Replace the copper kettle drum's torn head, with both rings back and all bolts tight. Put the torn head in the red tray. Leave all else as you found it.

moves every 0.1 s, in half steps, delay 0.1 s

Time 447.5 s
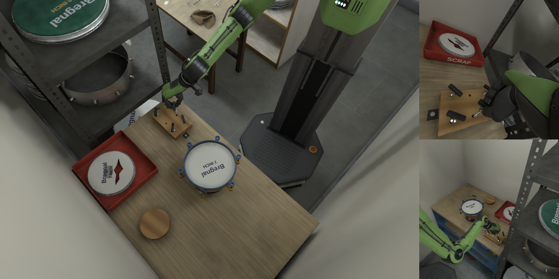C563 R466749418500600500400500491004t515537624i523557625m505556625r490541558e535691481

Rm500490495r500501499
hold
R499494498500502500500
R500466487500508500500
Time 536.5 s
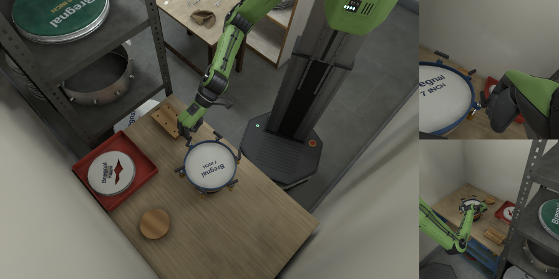C563 R485735373486596477425475439000t521544580i516554626m506543575r490540566e531689470

R521498458
R502498454i499503501
R483500459500502500500i499503502
R466502478500506500500
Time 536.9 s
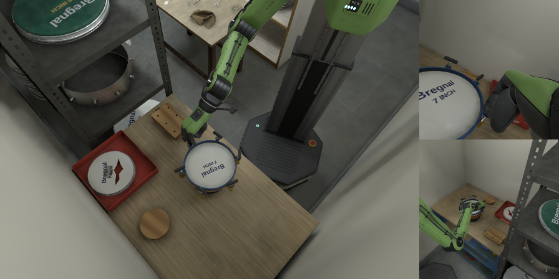C563 R487735366487596476426475437000t521544580i517546624m506543575r490540566e535693465

R461502497500508500500i500501501
R464500519500510500500
R474498533500508500500i500502501
R491498539i500501500
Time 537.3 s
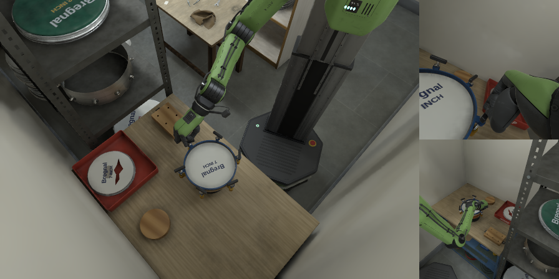C563 R480735366486596477423475442000t521544580i518547624m506543575r490540566e532692461

R510500539i499500500
R526500529500496500500
R538500516500492500500
R539500496500490500500i500497499
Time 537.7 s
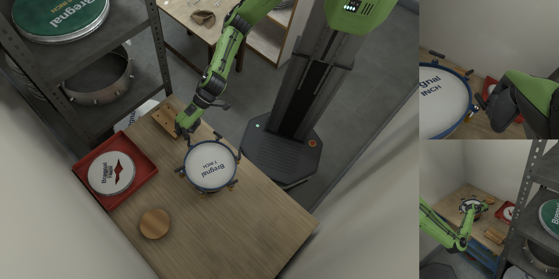C563 R483735373486596477424475441000t521544580i517552626m506543575r490540566e530689469

R535500479500492500500
R522498462500494500500i501495499
R506498453i500498499
R487500458500502500500
